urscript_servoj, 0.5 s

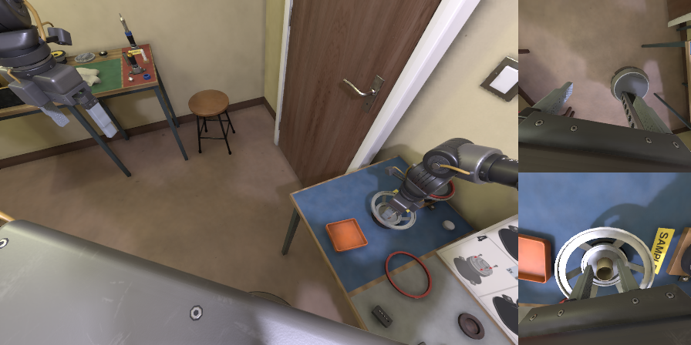R joints 81 33 -117 76 -58 0 -100, 558 -324 832, 0 0 -100, 82 -57 0, 42. L joints -6 127 14 128 -70 32 141, 349 460 1208, 0 0 -100, 0 -100 0, 110. Torso joints 822. Camera 121 20 1508, 56 16 -81, 27 -96 0
servoj([1.4172, 0.5723, -2.0370, 1.3316, -1.0041, -0.0059, -1.7450]) # right
rq_move(159) # right
servoj([-0.1125, 2.2120, 0.2527, 2.2335, -1.2177, 0.5516, 2.4562]) # left
rq_move(0) # left
set_torso([0.822])

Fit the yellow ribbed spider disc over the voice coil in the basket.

servoj([1.4380, 0.5862, -2.0319, 1.3608, -1.0219, -0.0061, -1.7349]) # right
servoj([-0.1109, 2.2114, 0.2523, 2.2349, -1.2181, 0.5514, 2.4567]) # left
